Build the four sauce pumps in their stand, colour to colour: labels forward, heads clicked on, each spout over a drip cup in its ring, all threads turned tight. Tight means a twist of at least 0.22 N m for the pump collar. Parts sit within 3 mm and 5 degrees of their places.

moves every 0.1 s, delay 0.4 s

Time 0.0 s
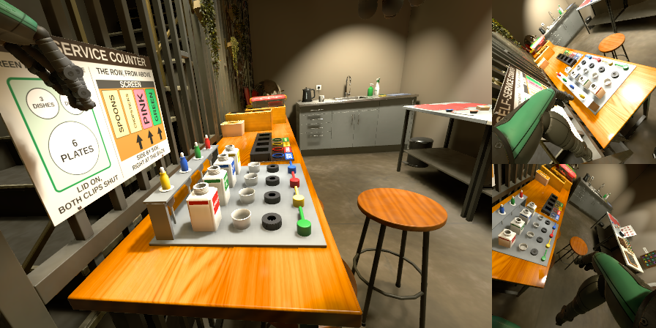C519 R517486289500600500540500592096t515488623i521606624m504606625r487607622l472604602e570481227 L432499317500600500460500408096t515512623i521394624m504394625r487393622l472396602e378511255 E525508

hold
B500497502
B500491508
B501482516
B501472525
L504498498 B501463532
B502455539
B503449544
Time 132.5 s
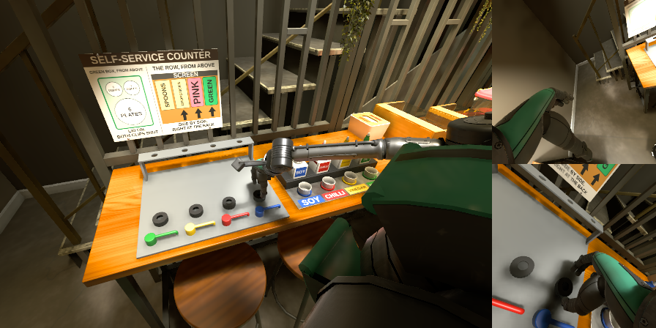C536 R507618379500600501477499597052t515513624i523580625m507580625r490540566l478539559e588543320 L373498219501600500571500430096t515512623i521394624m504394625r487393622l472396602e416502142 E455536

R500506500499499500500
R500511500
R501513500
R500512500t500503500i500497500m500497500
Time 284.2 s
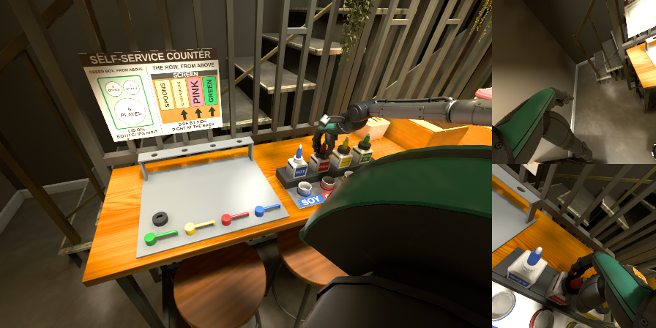C536 R563603411500600501473499596033t511522624i525569625m506571625r490542556l478542551e594528311 L373498219500600500571500430096t515512623i521394624m504394625r487393622l472396602e417502142 E455536

Rt501499500i500502500m500502500
Rt501498500i500502500m500502500
Rt503494500i499507500m500506500r500499502l500499502
Rt503496500m500504500r500499504l500499503
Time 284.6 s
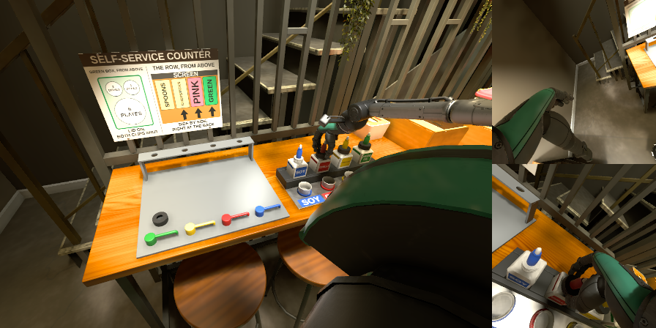C536 R563603411500600501473499596037t510519624i525570625m506572626r490542556l478542551e594528311 L373498219501600500571500430096t515512623i521394624m504394625r487393622l472396602e417502142 E455536

Rt503498500l501497504
Rt502501500r500499506l501499505
R499496500
R498488499r500500504l500501503
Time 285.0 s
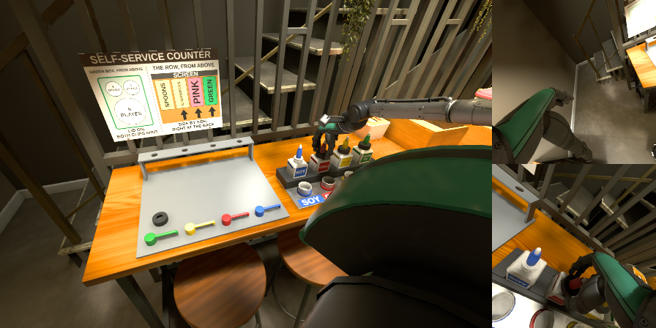C536 R563603411500600501474499596047t513515625i524577626m506577626r490541558l478541553e594528311 L373498219501600500571500430096t515512623i521394624m504394625r487393622l472396602e417502142 E455536

R490483497t501498500i500502500m500503500r500500502l500500502
R476485492r500500502
R463489488e500497499
R454494485500501500500t500499500e499501502
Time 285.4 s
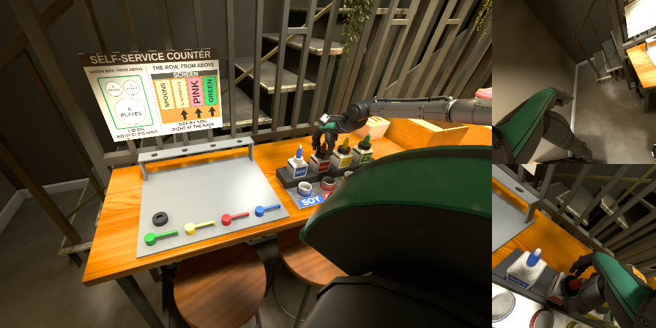C536 R563602411500600501474499596047t514515624i524578626m506578626r490540564l479539558e594528311 L373498219501600500571500430096t515512623i521394624m504394625r487393622l472396602e417502142 E455536

R449497485m500500499
R449500484
R449502484
R449503484
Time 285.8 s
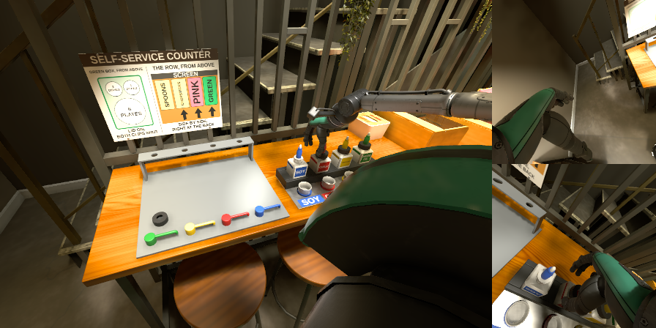C536 R552596407500600501474499597051t515514624i524580626m506580626r490540566l478539559e594526310 L373498219500600500571500430096t515512623i521394624m504394625r487393622l472396602e417502142 E455536

R449504484
R449504484500501501500
R449505484
R449505483
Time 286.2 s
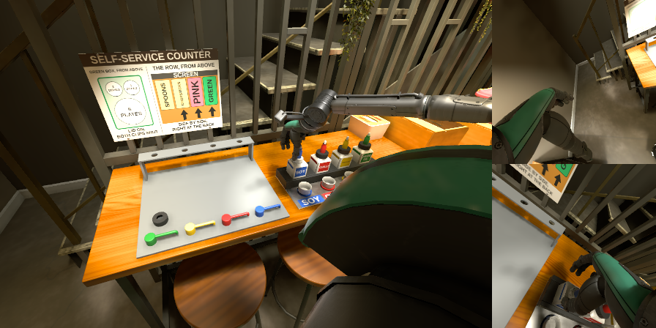C536 R527597399500600501474499597052t515513624i524580625m506580625r490540566l478539559e591529315 L373498219500600500571500430096t515512623i521394624m504394625r487393622l472396602e417502142 E455536

R449505483
R450505483
R450505482
R450505481
